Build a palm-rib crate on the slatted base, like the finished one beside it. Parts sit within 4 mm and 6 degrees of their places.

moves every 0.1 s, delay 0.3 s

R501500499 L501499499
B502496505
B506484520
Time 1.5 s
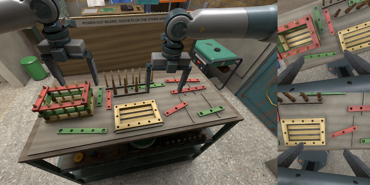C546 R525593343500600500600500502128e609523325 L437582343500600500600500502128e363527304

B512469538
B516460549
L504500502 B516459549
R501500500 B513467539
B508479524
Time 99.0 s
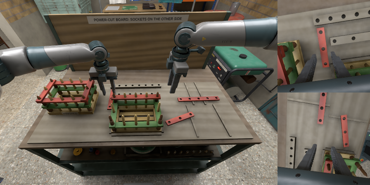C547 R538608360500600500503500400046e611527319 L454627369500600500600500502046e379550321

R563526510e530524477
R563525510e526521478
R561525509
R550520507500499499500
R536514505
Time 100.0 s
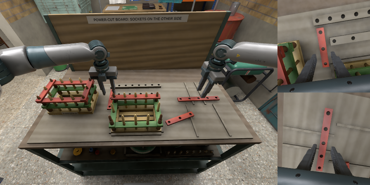C547 R587627369500600500505500400046e636540300 L454627370500600500600500501046e379550321

L499501498
hold
R498499498
hold
L499501498
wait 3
R500511499 L499513499
R501522500 L499525500
R501529500 L499533500
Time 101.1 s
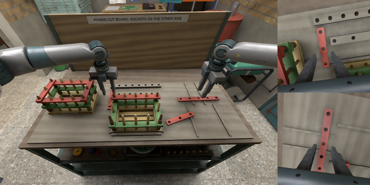C547 R587627369500600500504500400046e636540300 L454627369500600500600500501046e379550321

R500528499 L499532500e516518508
R499523498 L498528499e516515508
R498518498 L498521498
R498511498 L499513498
L499506499
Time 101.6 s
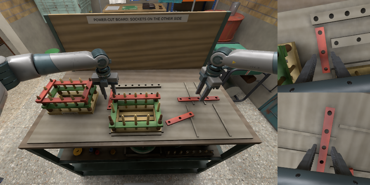C547 R588637369500600500504500400046e636544301 L454638370500600500600500501046e380555321

L499502499
hold
hold
R499500499
hold
L499500499
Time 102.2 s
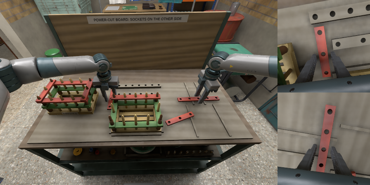C547 R588640369500600500504500400046e635546302 L454642370500600500600500501046e380558321

hold
hold
R499500498500501500460 L499500499
R499500498500501500460
R499500498500500500460
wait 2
R498499499500500500490
R498487499500500500490
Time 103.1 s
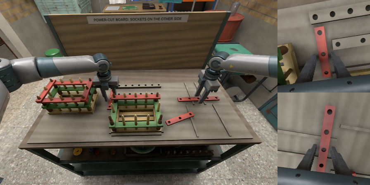C547 R588640369500600500504500400045e635546301 L454642370500600500600500501046e380558321

R498464498500500500490
R496443497
R492433495e498474499
R483433490
R474438486
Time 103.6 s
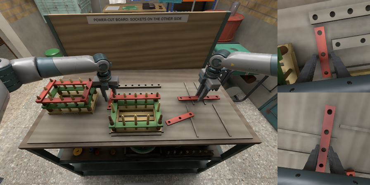C547 R588636369500600500504500400028e636545301 L454642370500600500600500501046e380558321

R462447480
R453458475
R445470470
R440481468500501500500e480489519
R438489467e476490522
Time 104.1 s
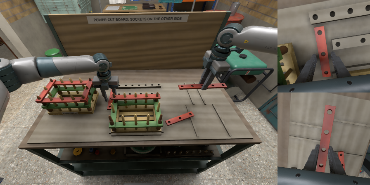C547 R580609365500600501504501400028e635532299 L454642370500600500600500501046e380558321

R437494466e473492524
R436497466e471494525
R436498466e468495526
R436497466e465495526
R436497466e462495526
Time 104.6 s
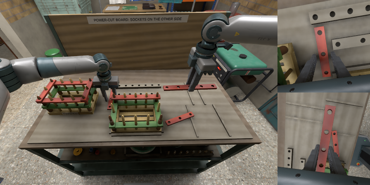C547 R555600352501600501503501400028e626525307 L454642370500600500600500501046e380558322

R436497466e458496526
R436498466499501501500e455496525
R436498466e453496523
R436499466
R437501466
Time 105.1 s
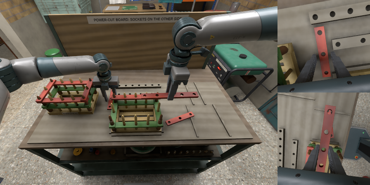C547 R528599338500600501503501400028e608518319 L454642370500600500600500501046e381558321

R438504466500500500500
R449509472
R467515482
R485515491
R496510497
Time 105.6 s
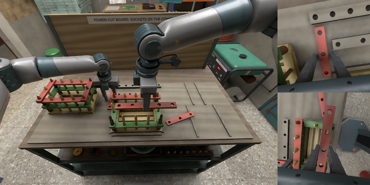C547 R502599324500600500502500400028e581513329 L454642370500600500600500501046e381558321

hold
hold
hold
hold
hold
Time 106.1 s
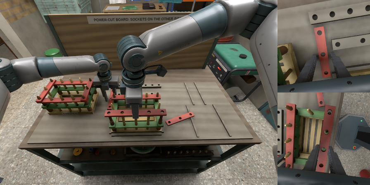C547 R494603319500600500502500400028e571516332 L454642370500600500600500501046e381558321

R499501499
Re513505499
hold
hold
hold
R498503498
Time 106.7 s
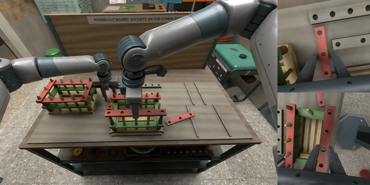C547 R494603319500600500502500400028e572515332 L454642370500600500600500501046e381558321

R498506497
R498512497501500501500
R498517497
R499520498
R499521498500500500500
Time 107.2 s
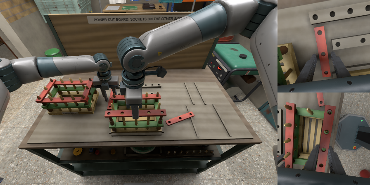C547 R494604319500600500502500400028e571515331 L454642370500600500600500501046e381557322

R498521499
R498520499
R498514499
hold
hold
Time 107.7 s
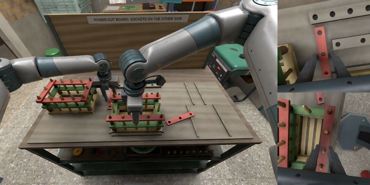C547 R494613319499600501502501400028e571521333 L454642370500600500600500501046e381557321

hold
R499501499500500500518 L499501499500499500460
L499501499500499500460
L499501499500500500464
hold
